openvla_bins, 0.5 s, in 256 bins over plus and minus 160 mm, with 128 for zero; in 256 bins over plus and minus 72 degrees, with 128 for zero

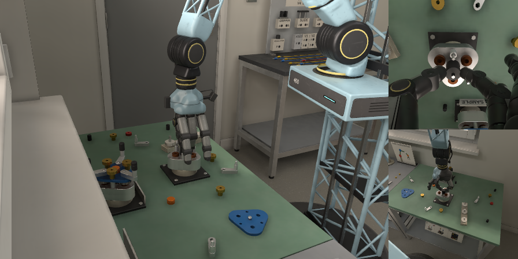R -28 41 1065, -2 92 38, 40 36 -84, 21, tips 0 -24 175, 30 95 176, 0 21 177, -30 95 176. Base. Camera 562, 2 -92 -40

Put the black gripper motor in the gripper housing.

128 131 129 128 128 128 11 128 125 129 128 128 128 128 131 129 128 128 128 128 128 128
